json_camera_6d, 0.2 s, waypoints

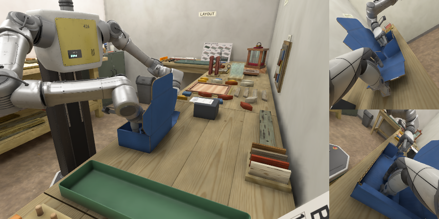R -92 120 774, 1 91 41, 37 -38 85, 6, tips 17 34 122, 18 66 123, 7 47 80, -11 44 72. L 14 25 978, -7 100 7, 18 -5 98, 28, tips 15 -20 122, 17 -81 123, 7 -47 81, -11 -44 71. Base. Camera 407, 0 -93 -37
{"right": {"position": [-0.092, 0.120, 0.774], "rotation": [-0.927, -0.141, 0.346, 0.374, -0.383, 0.845], "gripper": 0.006, "thumb": [0.017, 0.034, 0.122], "index": [0.018, 0.066, 0.123], "middle": [0.007, 0.047, 0.080], "ring": [-0.011, 0.044, 0.072]}, "left": {"position": [0.014, 0.025, 0.978], "rotation": [-0.982, -0.076, 0.176, 0.180, -0.055, 0.982], "gripper": 0.028, "thumb": [0.015, -0.020, 0.122], "index": [0.017, -0.081, 0.123], "middle": [0.007, -0.047, 0.081], "ring": [-0.011, -0.044, 0.071]}, "base": [0.000, 0.000, 0.000]}

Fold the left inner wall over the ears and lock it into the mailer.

{"right": {"position": [-0.094, 0.133, 0.783], "rotation": [-0.927, -0.147, 0.344, 0.374, -0.393, 0.840], "gripper": 0.009, "thumb": [0.016, 0.033, 0.127], "index": [0.017, 0.069, 0.124], "middle": [0.007, 0.047, 0.080], "ring": [-0.011, 0.044, 0.071]}, "left": {"position": [0.009, 0.004, 0.953], "rotation": [-0.982, -0.072, 0.177, 0.176, 0.015, 0.984], "gripper": 0.028, "thumb": [0.015, -0.020, 0.122], "index": [0.017, -0.081, 0.124], "middle": [0.007, -0.047, 0.081], "ring": [-0.011, -0.043, 0.070]}, "base": [0.000, 0.000, 0.000]}
